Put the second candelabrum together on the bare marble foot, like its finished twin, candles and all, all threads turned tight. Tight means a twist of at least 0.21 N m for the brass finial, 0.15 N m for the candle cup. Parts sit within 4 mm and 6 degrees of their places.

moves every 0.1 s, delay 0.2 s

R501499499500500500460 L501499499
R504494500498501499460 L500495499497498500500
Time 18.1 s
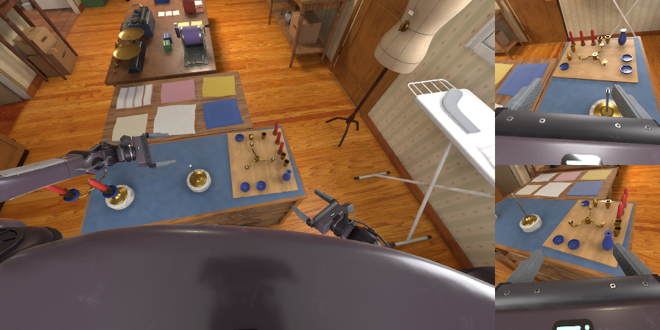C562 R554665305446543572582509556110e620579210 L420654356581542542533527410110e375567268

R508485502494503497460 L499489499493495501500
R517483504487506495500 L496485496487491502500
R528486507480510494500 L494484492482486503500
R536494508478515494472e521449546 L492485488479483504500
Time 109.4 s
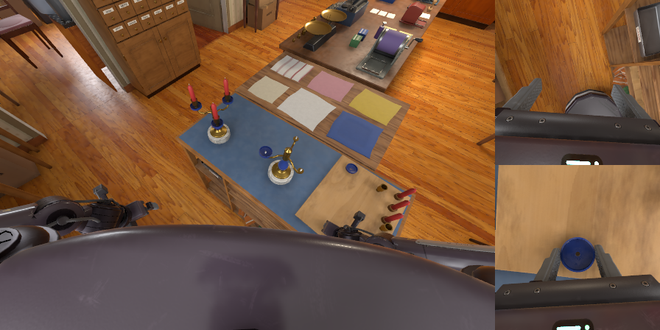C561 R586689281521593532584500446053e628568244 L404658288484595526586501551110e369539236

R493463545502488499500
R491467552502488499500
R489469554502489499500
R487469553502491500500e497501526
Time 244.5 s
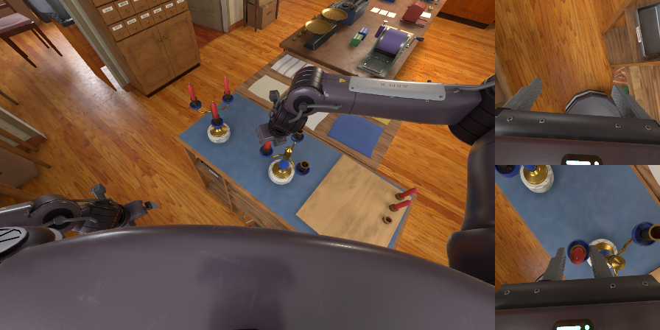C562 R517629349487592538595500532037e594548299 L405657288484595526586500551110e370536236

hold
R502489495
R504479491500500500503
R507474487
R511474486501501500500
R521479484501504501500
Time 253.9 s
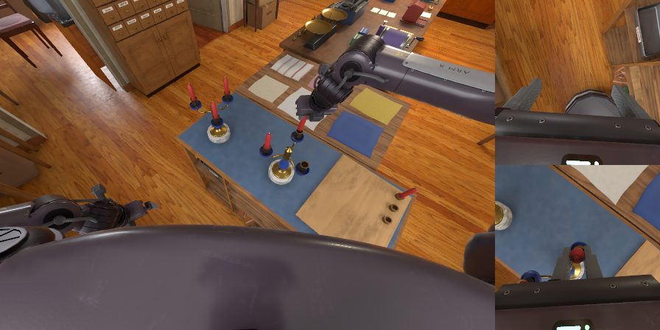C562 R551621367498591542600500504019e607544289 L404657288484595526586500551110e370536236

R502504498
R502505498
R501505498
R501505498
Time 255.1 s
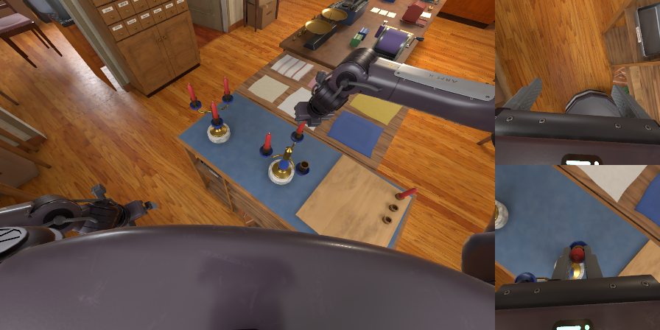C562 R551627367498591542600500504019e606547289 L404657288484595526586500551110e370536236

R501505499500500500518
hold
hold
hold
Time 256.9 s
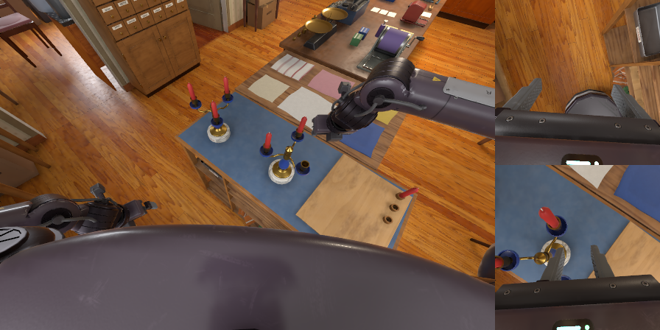C562 R565623347506590544600496495040e618544276 L404656288484595526586500551110e370536235

R559520479499514501500
R559519481498514502500
R559518482498514502500
R560518482499515502500
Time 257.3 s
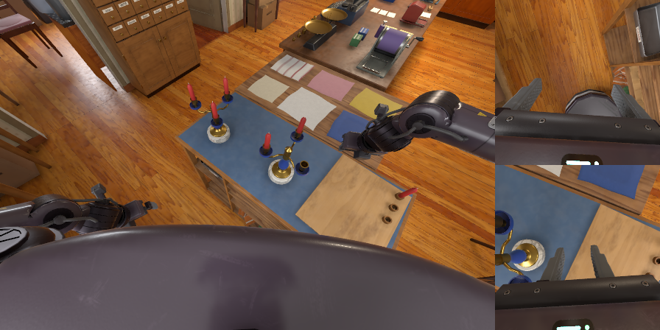C562 R587631338512591541597498477040e627549257 L404657288484595526586501551110e369536236

R560517481500515502500
R559516480500515502500
R559515478499515501500
R558515476499515500500
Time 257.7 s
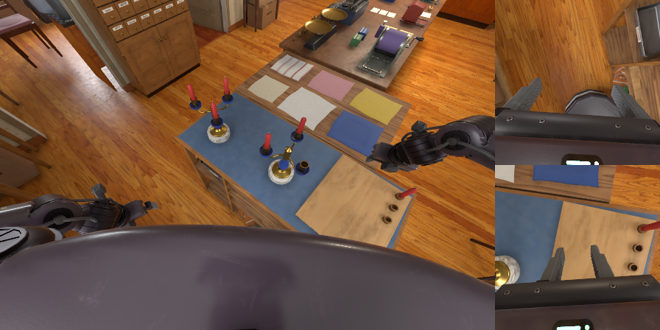C562 R617640329518592535589501454040e630550241 L404657288484595526586500551110e369536236

R557516475500516499500
R556518474500516499500
R554522477500516499500
R549525482501515498500
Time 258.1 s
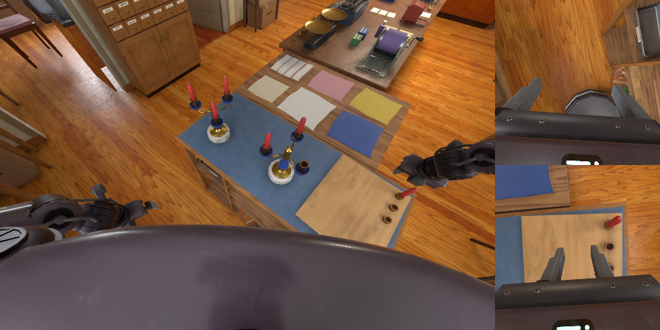C561 R643647319525592529575500434040e630550232 L404657288484595526586501551110e369536236

R537526490501511498500
R526525496501507498500
R515520500501503499500
R506514502
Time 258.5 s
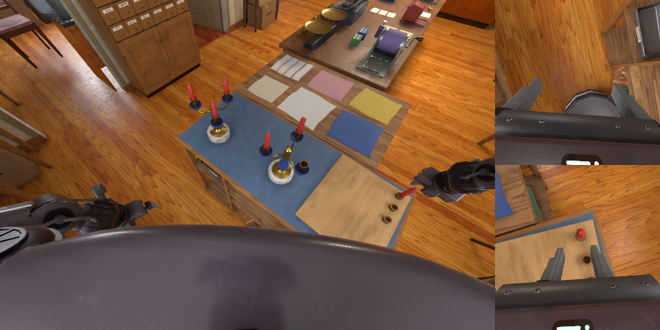C561 R662659313532592524561500421040e630551234 L404657288484595526586501551110e369536237

R501507501
hold
hold
hold
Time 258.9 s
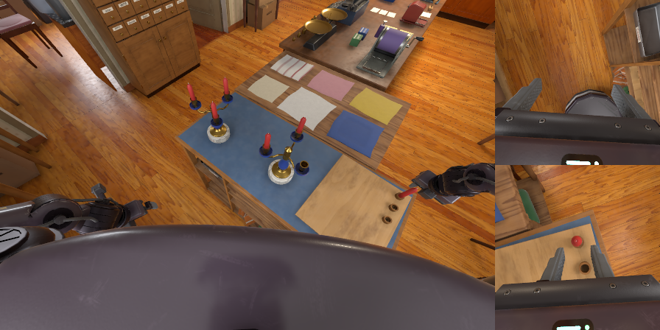C562 R665664313533591524560500420040e630554239 L404657288484595526586501551110e369536236

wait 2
R498499500
hold
R498499500
hold
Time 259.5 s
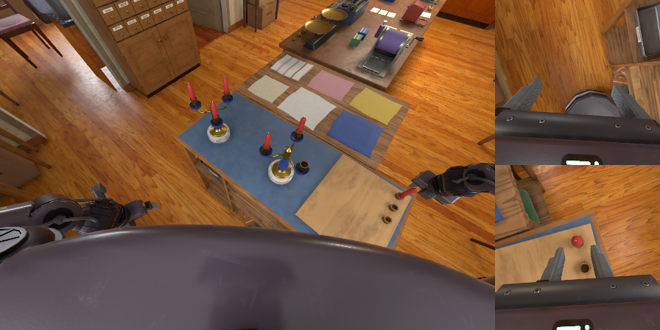C562 R665664314533591524560500420040e630554239 L404657288484595526586501551110e369536236

R499499499
hold
R502504500500501500500
R505513503
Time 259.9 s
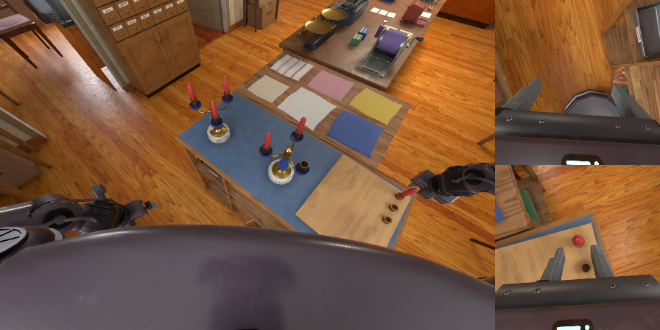C562 R665664314533591524560500420040e630554239 L404657288484595526586501551110e369536236

R507520505
R507521505
R507519504
R506516503
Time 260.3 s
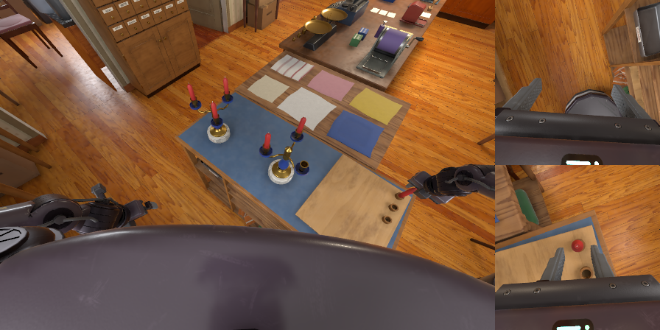C561 R667671315533591524559500419040e629556244 L404657288484595526586501551110e369536236

R503511502500500500477
R501505500
hold
R500499499
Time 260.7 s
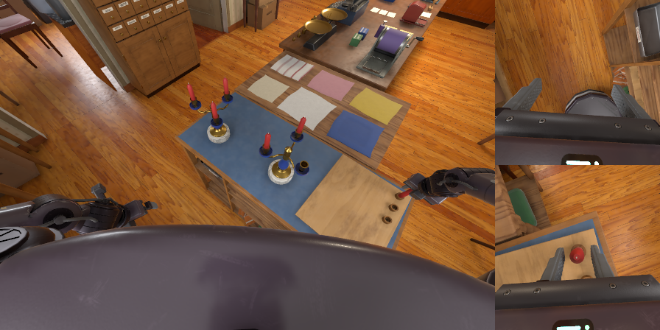C562 R670678317533591524559500419040e628560250 L404657288484595526586501551110e369536236

hold
hold
hold
R499499499501500500496
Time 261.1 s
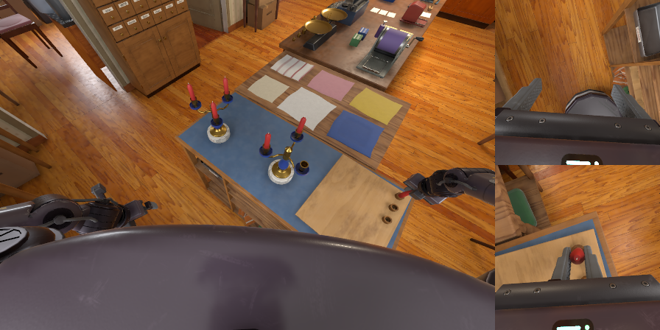C562 R670678317533591524559500419019e628561250 L404657288484595526586501551110e369536236

hold
hold
R500489499
R498478500
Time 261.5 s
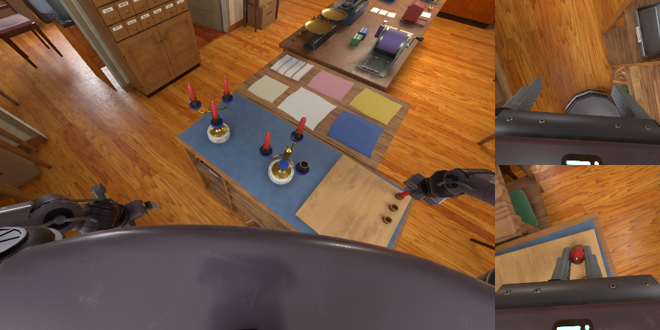C562 R670678317533591524559500419019e628561250 L404657288484595526586501551110e369536236

R492468505499496500500
R484462511498491500500
R472458519498485501500
R460459525497481502500
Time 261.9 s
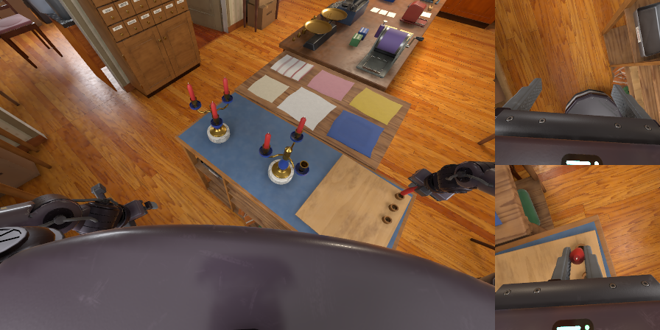C562 R668667319532592525562500422019e629557246 L404657288484595526586501551110e369536236

R451463526498481502500
R446467524500482502500
R445469523501483503500
R444470522502483503500
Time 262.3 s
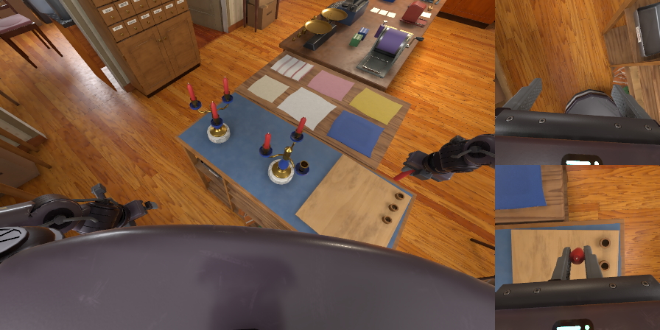C562 R649651329522593530581499442019e630553242 L404657288484595526586501551110e369536236

R442471518503483502500
R442471513503484501500
R441471506502486500500e500495506
R440471499501488499500e499495509
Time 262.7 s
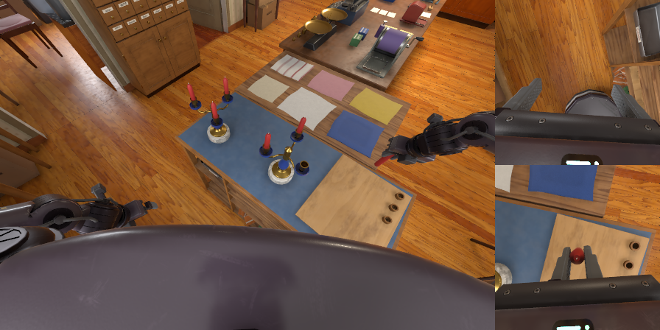C562 R628639338512592536592503461019e630551242 L404657288484595526586501551110e369536236

R439473494501489500500e499495511
R440475492501490500500
R440475491500491499500
R439476489500491499500
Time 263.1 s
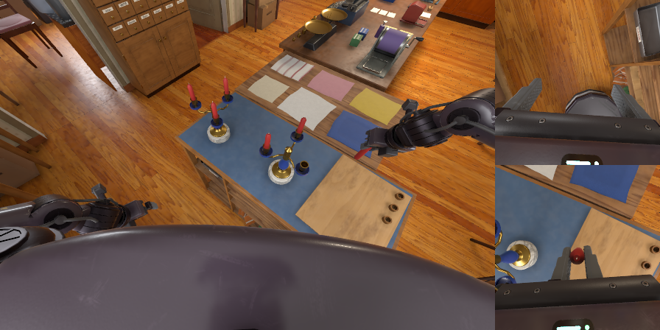C562 R598625338504591540598503482019e630549245 L404657288484595526586501551110e370536236

R439479489500491499500
R440482488500492499500e487490539
R443487488500492500500e484488540
R449494489500493500500e481486539
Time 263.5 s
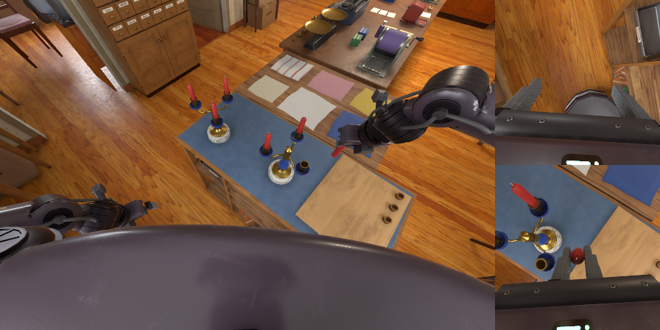C562 R571616334501591541600501496019e627547256 L404657288484595526586501551110e370536236

R461505491500495500500e482485532
R476514493500496499500e486490522
R489517496e492499512
R498515498
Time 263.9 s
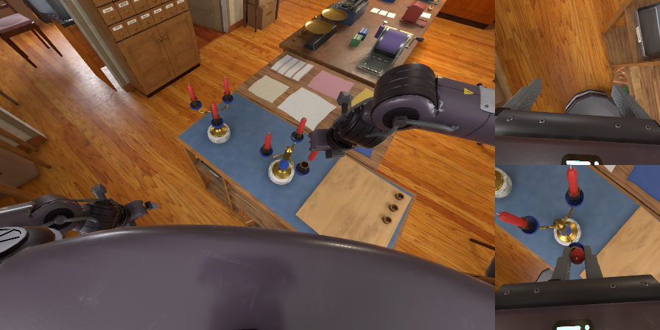C562 R553615330498591541600500504019e620541272 L404657288484595526586500551110e370536236

R501508499
hold
R501500499
hold
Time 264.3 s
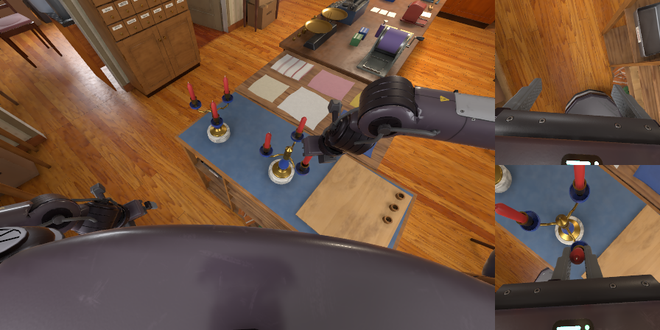C562 R549620329498591541600500506019e618541275 L404656288484595526586500551110e370536236

hold
R501502499
R502504499
R502504498
R501504498
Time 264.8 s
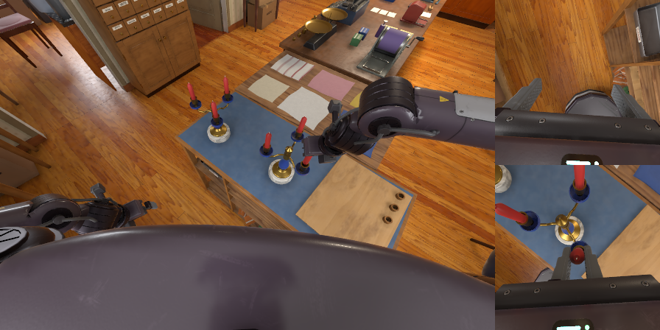C562 R550620329498591541600500506019e618541275 L404656288484595526586500551110e370536236

R500504499500500501500
R500504499
R501504499500500500500
R501504499
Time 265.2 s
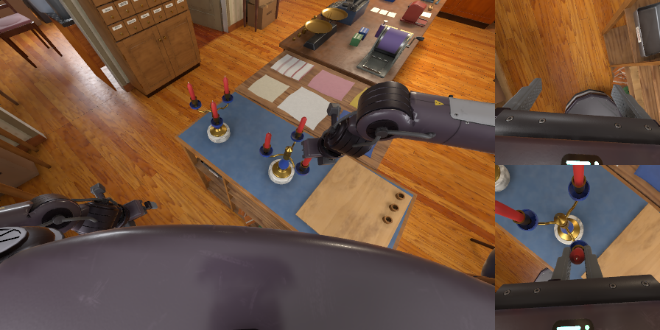C562 R550623329497591541600500506019e619542275 L404656288484595526586500551110e370536236

R501505499
R500505499
R500504499
R501504499
